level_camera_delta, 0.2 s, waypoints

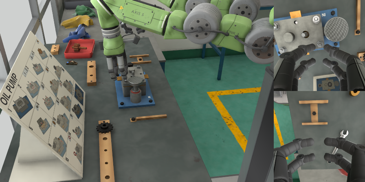R -19 496 1274, 0 100 0, -99 0 -13, 18, tips 18 -17 131, 18 17 130, -18 17 130, -18 -17 130. L -68 505 899, 13 99 0, -5 0 -100, 16, tips 18 16 146, 18 -16 147, -18 -16 146, -18 16 147. Base. Camera 606, -1 54 84, 100 2 0

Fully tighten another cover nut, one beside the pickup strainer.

R500500500500500500501t500500500i500499500m500500500r500500500 L501502499500500500501t500500500i500500500m500500500r500501500 B500500500
